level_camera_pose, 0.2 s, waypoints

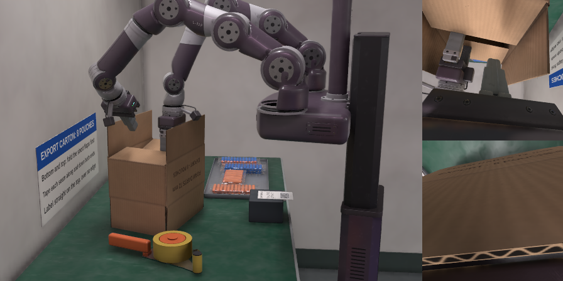R -123 433 1656, -3 100 1, -37 0 -93, 94. L -239 331 1591, 26 74 62, -92 0 39, 0. Base. Camera 658, 0 23 97, 100 0 0
R469608664497600501463500407094 L440583648526574562408500539000 B500500500

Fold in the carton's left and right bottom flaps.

R469608664498600501462500408094 L439596647525575562407501537000 B500501500
